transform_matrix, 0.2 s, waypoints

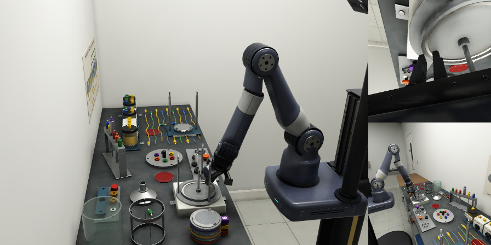R 393 -80 924, 17 -47 -87, 87 48 -9, 15. Base. Camera 674 1135 1713, -13 -91 -39, -99 14 0
matrix: -0.461 0.871 0.168 0.393 0.739 0.482 -0.471 -0.080 -0.492 -0.093 -0.866 0.924; gripper: 0.015
base: 0.000 0.000 0.000

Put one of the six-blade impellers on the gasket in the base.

matrix: -0.461 0.871 0.170 0.393 0.739 0.482 -0.471 -0.080 -0.492 -0.091 -0.866 0.939
